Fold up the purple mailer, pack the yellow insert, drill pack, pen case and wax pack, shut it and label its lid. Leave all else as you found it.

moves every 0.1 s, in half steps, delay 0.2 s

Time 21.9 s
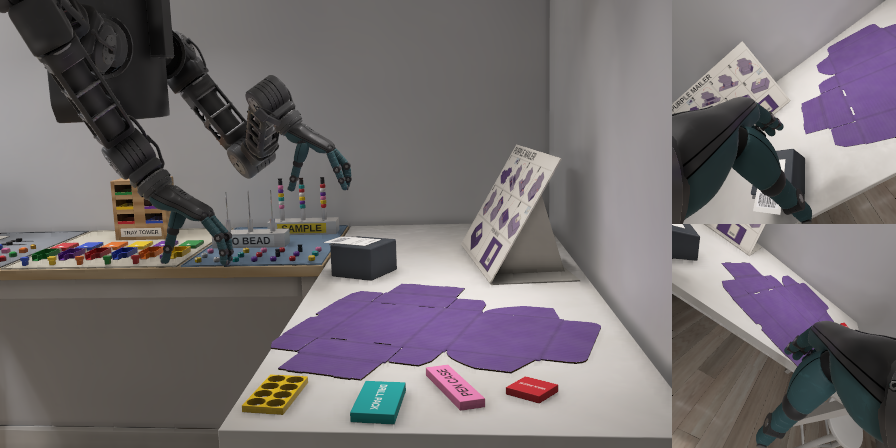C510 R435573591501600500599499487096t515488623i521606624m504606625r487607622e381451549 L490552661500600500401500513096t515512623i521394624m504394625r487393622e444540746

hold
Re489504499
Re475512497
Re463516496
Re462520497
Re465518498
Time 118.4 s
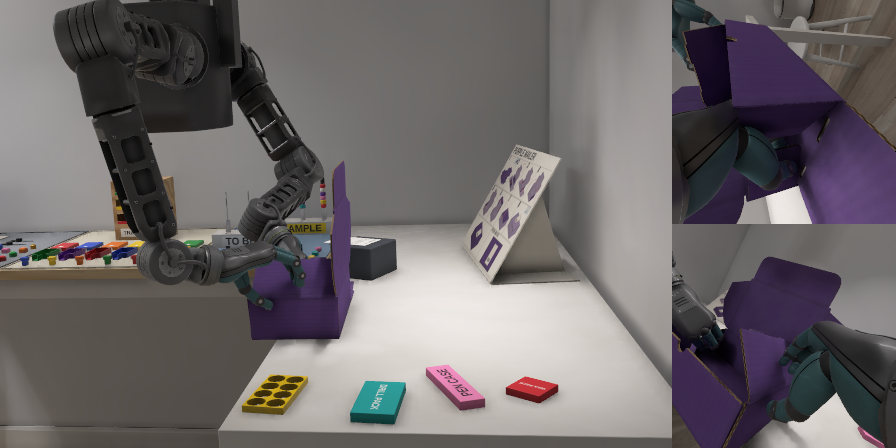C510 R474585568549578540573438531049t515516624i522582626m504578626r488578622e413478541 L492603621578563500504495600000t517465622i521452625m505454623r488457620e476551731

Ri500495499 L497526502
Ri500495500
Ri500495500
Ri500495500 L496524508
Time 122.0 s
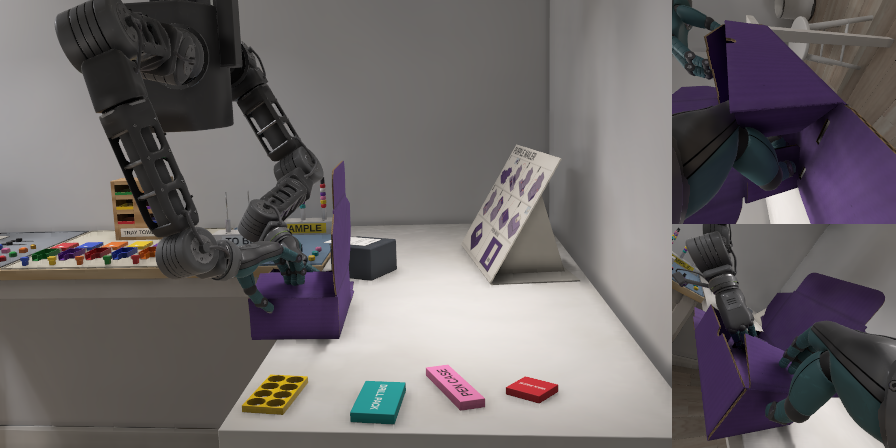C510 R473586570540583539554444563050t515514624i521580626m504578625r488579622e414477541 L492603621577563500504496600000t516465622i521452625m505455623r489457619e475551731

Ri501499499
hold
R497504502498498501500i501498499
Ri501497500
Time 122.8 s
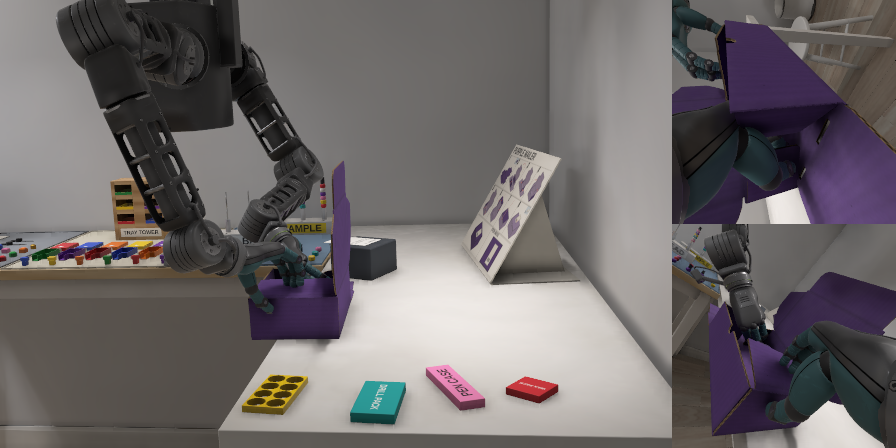C510 R473587572535587536550450571051t515514624i521582625m504579625r488579622e415476541 L492603621577563500504496600000t516465622i521452625m505455623r488457619e475551731

R499522511477476506500i500496500
R500524513474474506500i500497500
R502528512473476504500
R503528510471478505500
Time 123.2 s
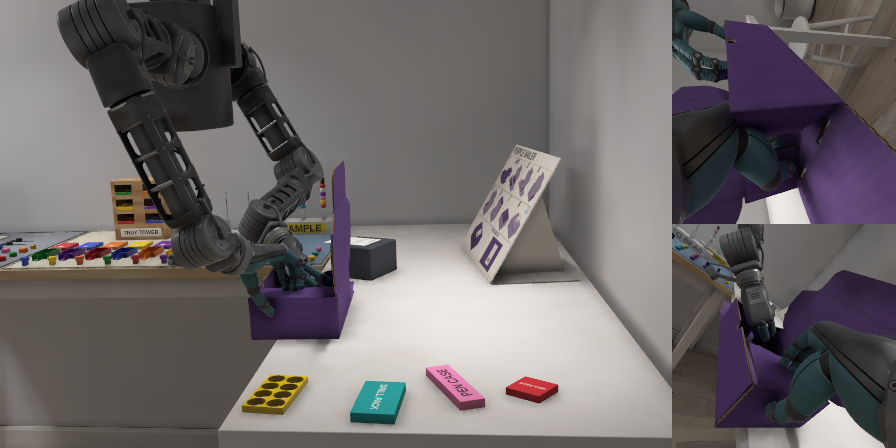C510 R473589573531590531544458579050t515514624i521578625m504580625r488579622e415475541 L492603621577563500504496600000t516465622i521452625m505455623r488457619e475551731

R506528511472478507500
R507524509472478507500i500500501
R509522508472480507500i500501500
R509520505475482507500
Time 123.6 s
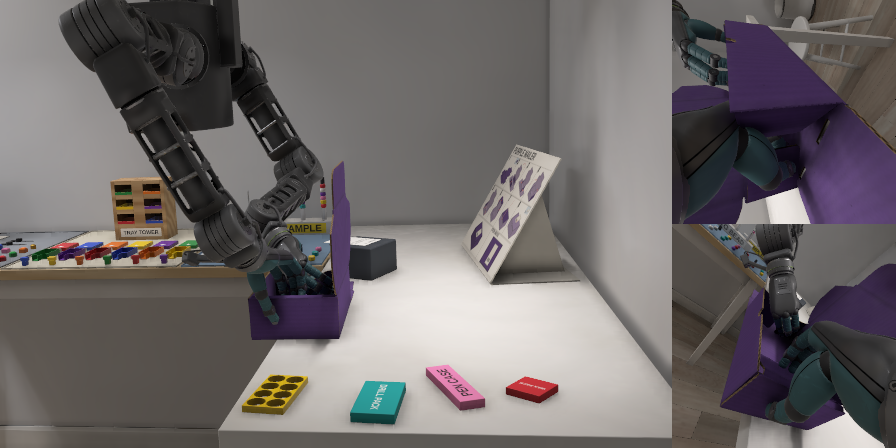C510 R474594574524596518531475592050t515514624i521577625m504580625r488579622e416476541 L492603621577563500504496600000t516465622i521452625m505455623r488457620e475551731

R508516504481488505500t500502500
hold
hold
Rt500503500
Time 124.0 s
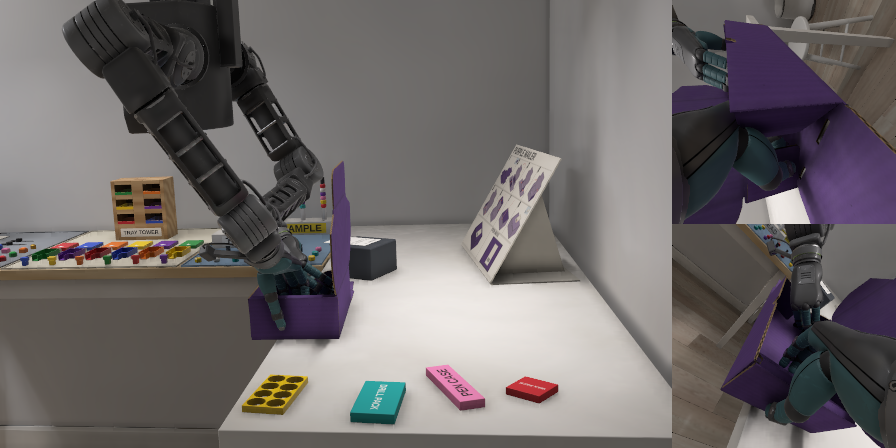C510 R476598575518598504521492598051t515513624i521579625m504579625r488579622e417478541 L492603621577563500504496600000t516465622i521452625m505455623r488457620e475551731

hold
Rt500510499i499495500m500497500r500494500
R499504498497500502500t502525495i499486498m500493498
R500508497493498503500t503539488i499478495m500488497
R502510499489496506500t504540486i500479495m500489497
R502512503486494508500t503539485i500481495m500489498r500496500
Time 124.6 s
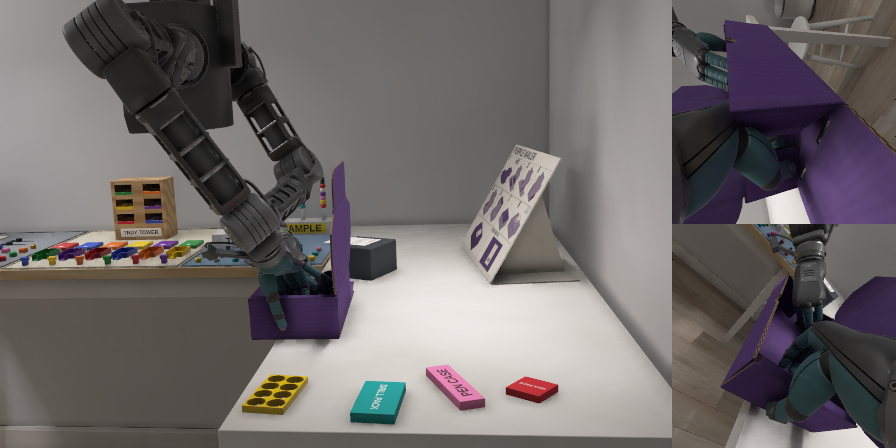C510 R476599574518598502520494598044t515517624i521576625m504577625r488575622e417478541 L492603621577563500504496600000t516465622i521452625m505455623r488457620e475551731

R505514509486492511500t502536486m500491499r500493500
R506514511486494508500t502533486i499488496m500492499r500492500
R504514512491496505500r500494500
R502512516497498502500
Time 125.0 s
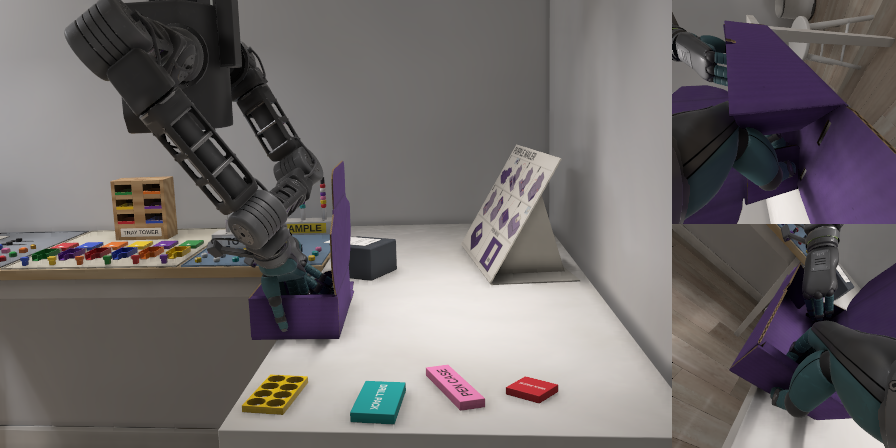C510 R476600570513599492517506598011t518533621i521556621m504562622r488570622e418479541 L492603620578563500504496600000t516466622i521453625m505455623r489457619e475551731

hold
hold
R501508514504500499500
R501506514506500498500
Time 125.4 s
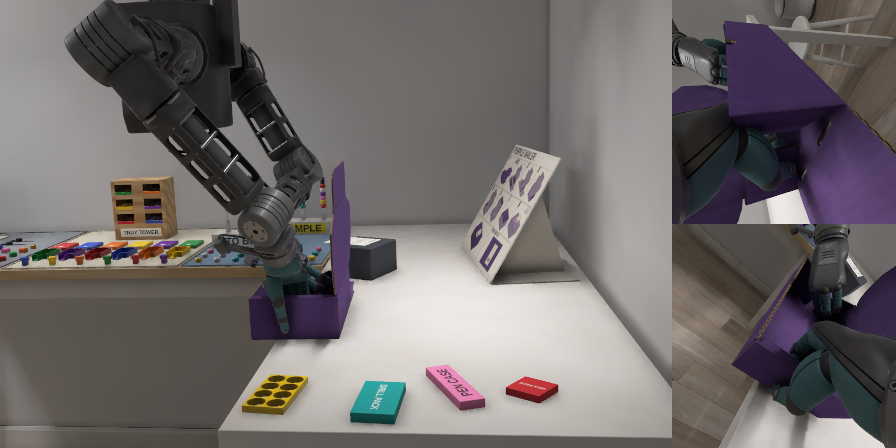C510 R477601570510599487514511598005t518536621i520554620m504557621r488564622e418481541 L492603620578563500503496600000t515466622i521453625m505455623r489457619e475551731

R500506513509500498500
R502506512509500498500
R502504512510500497500
R502504512510498497500
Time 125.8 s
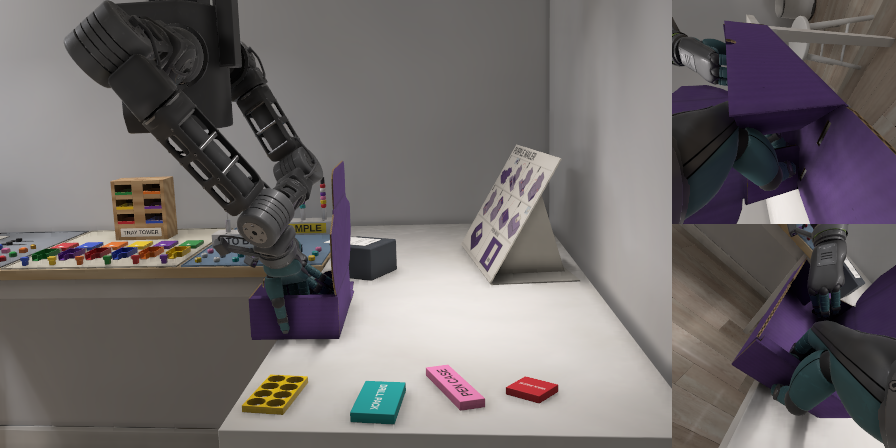C510 R477601570510599489514509599005t518536621i520554621m504557621r488564622e418482541 L492603620578563500503496600000t515466622i521453625m505455623r489457619e475551731

R500504510510498497500
R502504509510500500500
R502504509510500500500
R502504509509500498500t501526488
